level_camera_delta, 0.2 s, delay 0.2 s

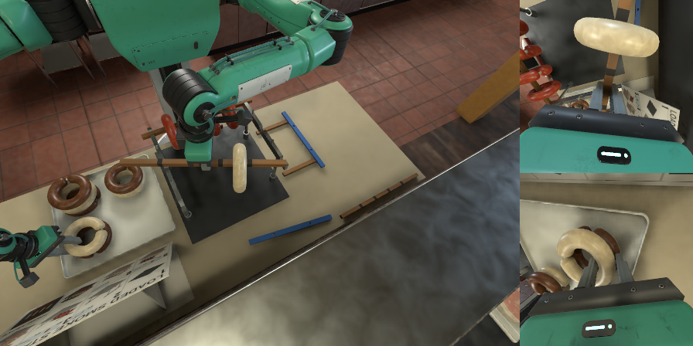R -510 810 168, 25 94 23, -68 34 -65, 34. L -90 524 309, 0 100 0, 4 0 -100, 13. Base. Camera 864, 6 88 48, 100 -7 0

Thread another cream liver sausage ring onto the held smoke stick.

R501491500500500500466 L500499500500500499487 B500500500
